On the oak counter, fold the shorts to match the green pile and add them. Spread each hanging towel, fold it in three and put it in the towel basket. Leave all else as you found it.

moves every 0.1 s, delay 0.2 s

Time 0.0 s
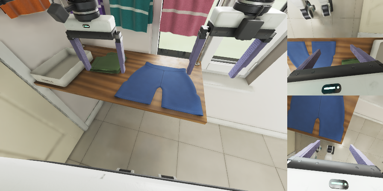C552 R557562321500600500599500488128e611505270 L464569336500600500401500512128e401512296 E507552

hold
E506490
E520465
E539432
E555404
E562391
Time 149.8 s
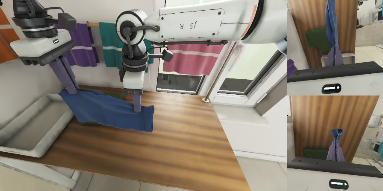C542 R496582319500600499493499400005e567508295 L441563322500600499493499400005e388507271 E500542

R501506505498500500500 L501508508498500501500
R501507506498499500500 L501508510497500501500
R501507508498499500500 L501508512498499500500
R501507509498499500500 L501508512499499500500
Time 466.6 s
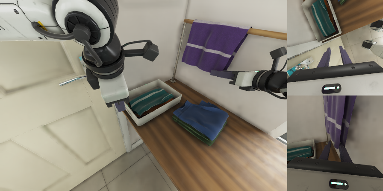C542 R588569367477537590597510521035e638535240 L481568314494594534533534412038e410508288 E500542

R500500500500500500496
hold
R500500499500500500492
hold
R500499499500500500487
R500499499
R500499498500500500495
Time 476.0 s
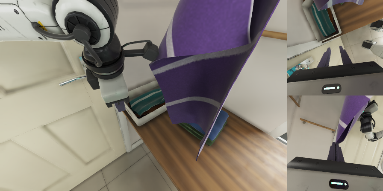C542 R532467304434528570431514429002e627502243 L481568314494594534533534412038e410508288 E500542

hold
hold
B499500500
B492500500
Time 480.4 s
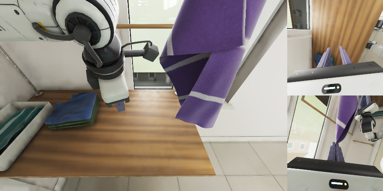C542 R532467304435528570430514430002e627502243 L481568314494594534533534412038e410508288 E500542

hold
hold
hold
hold
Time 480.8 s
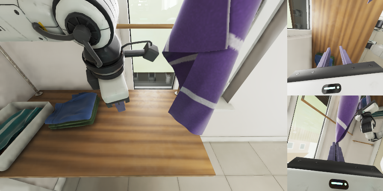C542 R532467304435528570430514430002e627502243 L481568314494594534533534412038e410508288 E500542

hold
hold
hold
hold
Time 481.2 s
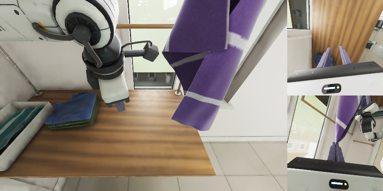C542 R532467304435528570430514430002e627502243 L481568314494594534533534412038e410508288 E500542

hold
hold
hold
hold
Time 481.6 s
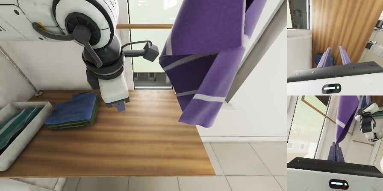C542 R532467304435528570430514430002e627502243 L481568314494594534533534412038e410508288 E500542

hold
hold
hold
hold
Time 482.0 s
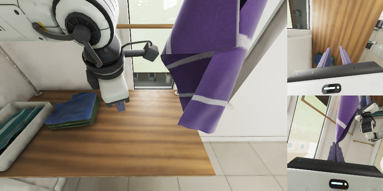C542 R532467304435528570430514430002e627502243 L481568314494594534533534412038e410508288 E500542

hold
hold
hold
hold
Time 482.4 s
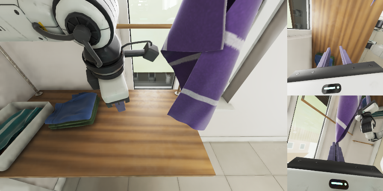C542 R532467304435528570430514430002e627502243 L481568314494594534533534412038e410508288 E500542

hold
hold
hold
hold
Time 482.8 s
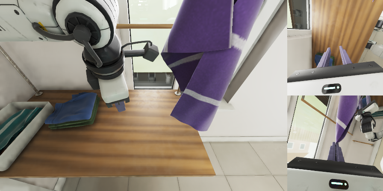C542 R532467304435528570430514430002e627502243 L481568314494594534533534412038e410508288 E500542

hold
hold
hold
hold
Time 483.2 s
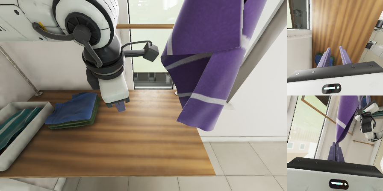C542 R532467304435528570430514430002e627502243 L481568314494594534533534412038e410508288 E500542

hold
hold
hold
hold
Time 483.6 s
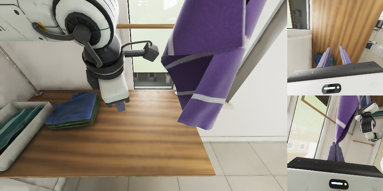C542 R532467304435528570430514430002e627502243 L481568314494594534533534412038e410508288 E500542

hold
hold
hold
hold
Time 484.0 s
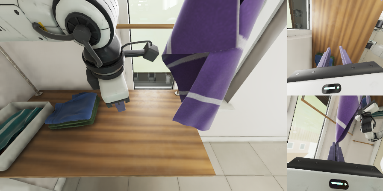C542 R532467304435528570430514430002e627502243 L481568314494594534533534412038e410508288 E500542

hold
hold
hold
hold
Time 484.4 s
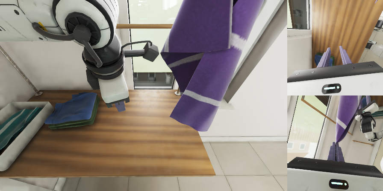C542 R532467304435528570430514430002e627502243 L481568314494594534533534412038e410508288 E500542

hold
hold
hold
hold
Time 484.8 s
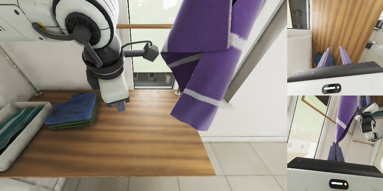C542 R532467304435528570430514430002e627502243 L481568314494594534533534412038e410508288 E500542

hold
hold
hold
hold
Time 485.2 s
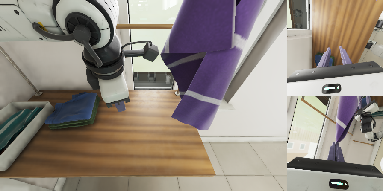C542 R532467304435528570430514430002e627502243 L481568314494594534533534412038e410508288 E500542

hold
hold
hold
hold
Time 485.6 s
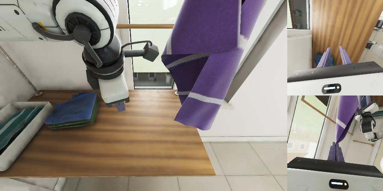C542 R532467304435528570430514430002e627502243 L481568314494594534533534412038e410508288 E500542

hold
hold
hold
hold
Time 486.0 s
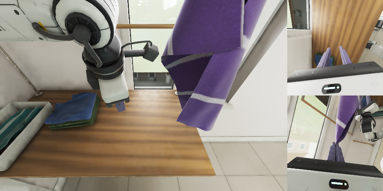C542 R532467304435528570430514430002e627502243 L481568314494594534533534412038e410508288 E500542

R500501503500501500500 L500499500501499499500
R499502506500502500500 L501497501502499498500
R497504510500504500500 L501495502503498496500
R497505515500506500500 L501494502503497494500
R496506518500508500500 L501492503504496492500
R496508521500509500500 L502490504506496490500
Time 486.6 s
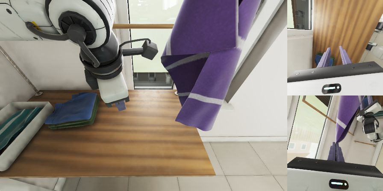C542 R531468308438528573427514433002e626500244 L481567315497593537537535414038e407508287 E500542

R496508524501510500500 L502488504507495489500
R495509526500510500500 L502487504507495489497
R495510526500511500500 L502487505507495489500
R495510526500511500500e488486505 L502487505507494488500
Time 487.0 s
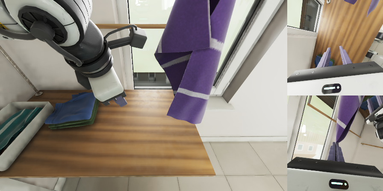C542 R530471318449528581419514444002e622496247 L482562316509589546549536421038e401509283 E500542

R495508525501510500500 L502486505507494488500
R495508523501510500500 L502486505507495488500
R496508521500509501500 L502487505507495489500
R496507519500508500500 L502488505507495490500
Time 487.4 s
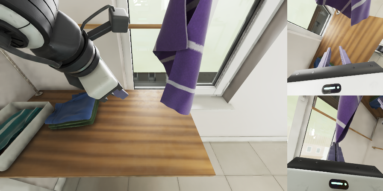C542 R527476331464528589410514459002e616490251 L483555319521579558563534430035e394511279 E500542

R496506516500507500500 L503488505506495491500
R495505514500507500500 L504488505506496491500
R496506514500507500500 L506487506506496490497
R495506514501507500500 L507486507506495489497
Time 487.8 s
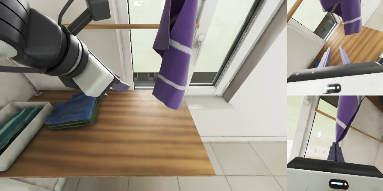C542 R525479337473528592406513468002e610486254 L484550321526571566572531438035e391512277 E500542

R494506515501507500500e483490505 L510485507507495489500
R494506514500507500500 L511485508508495489500e504498502
R494505513500507500500 L512485508508495489500
R494505513500506500500 L513485508507494488500
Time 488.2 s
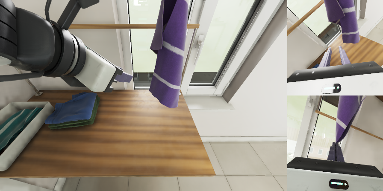C542 R523481344483527595403514479002e602481257 L488544324532558575581524446032e392512278 E500542

R495506513500506500500 L513486509507494488500
R495506512500506500500 L513486509507495489500
R494505511501506500500 L513487508507496490500
R495504510500505500500 L511487507506495491500
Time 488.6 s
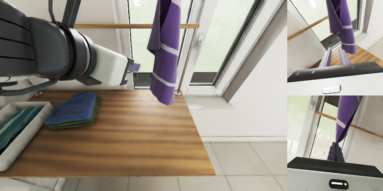C542 R520484350492528596402514488002e594479261 L494537328534544583589514456032e397512282 E500542

R496503510500505500500 L511488507505496492500
R496503508500504500500 L511490506505497492500
R496503506500503500500 L509492505505497493500
R497503505500503500500 L507493504504497495500
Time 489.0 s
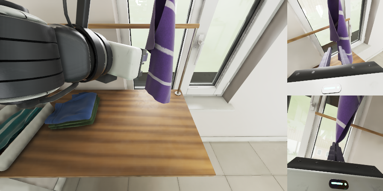C542 R518486354500528596401514496002e587477264 L499531331534532589593505463032e403513286 E500542

R499502504 L505495503502498497500
R499501502500501500500 L502497502501499498500e504497501
R499500501 L501498501e501497499
hold
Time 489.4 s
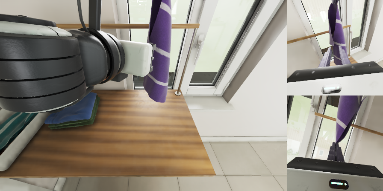C542 R517487356504528596401514500002e584477265 L502529333532525591594500467032e407512288 E500542

hold
hold
hold
hold
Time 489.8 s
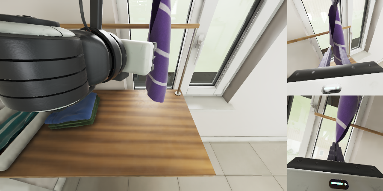C542 R517487357504528596401514500002e584477265 L502528333532525591594500467032e407512288 E500542

hold
hold
hold
hold
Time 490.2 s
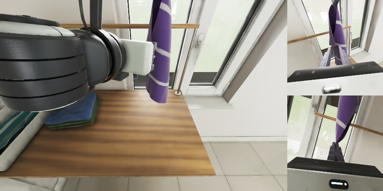C542 R517487357504528596401514500002e584477265 L502528333532525591594500467032e407512288 E500542

hold
hold
hold
hold
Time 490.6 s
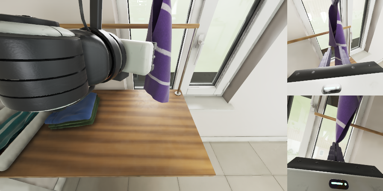C542 R517487357504528596401514500002e584477265 L502528333532525591594500467032e407512288 E500542

hold
hold
hold
hold
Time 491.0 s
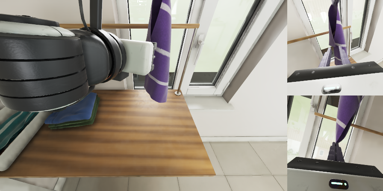C542 R517487357504528596401514500002e584477265 L502528333532525591594500467032e407512288 E500542

hold
hold
hold
hold
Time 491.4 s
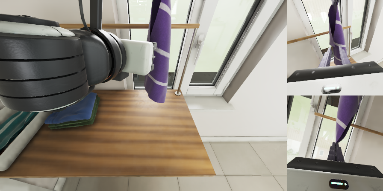C542 R517487357504528596401514500002e584477265 L502528333532525591594500467032e407512288 E500542

hold
hold
hold
hold
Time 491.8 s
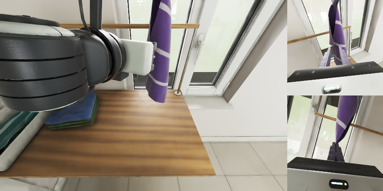C542 R517487357504528596401514500002e584477265 L502528333532525591594500467032e407512288 E500542

hold
hold
hold
hold
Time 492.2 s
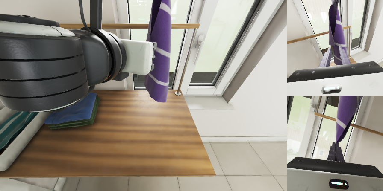C542 R517487357504528596401514500002e584477265 L502528333532525591594500467032e407512288 E500542

hold
hold
hold
hold
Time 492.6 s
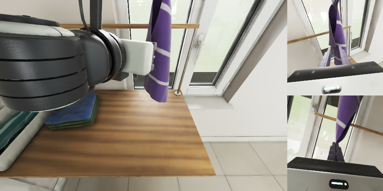C542 R517487357504528596401514500002e584477265 L502528333532525591594500467032e407512288 E500542

hold
hold
hold
hold
hold
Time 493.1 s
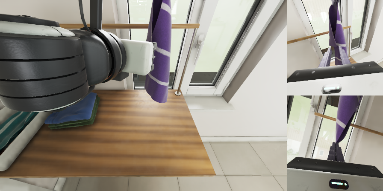C542 R517487357504528596401514500002e584477265 L502528333532525591594500467032e407512288 E500542

hold
hold
hold
hold
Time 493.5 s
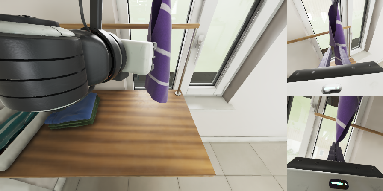C542 R517487357504528596401514500002e584477265 L502528333532525591594500467032e407512288 E500542

hold
hold
hold
hold
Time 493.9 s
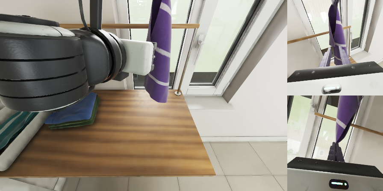C542 R517487357504528596401514500002e584477265 L502528333532525591594500467032e407512288 E500542

hold
hold
hold
hold
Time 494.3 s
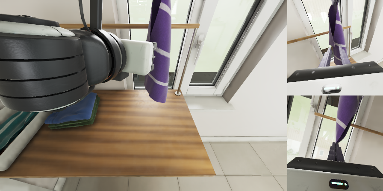C542 R517487357504528596401514500002e584477265 L502528333532525591594500467032e407512288 E500542

hold
L500500502501498499500
L501500504502496499500
L501500508503494499500
L501500511505492499500
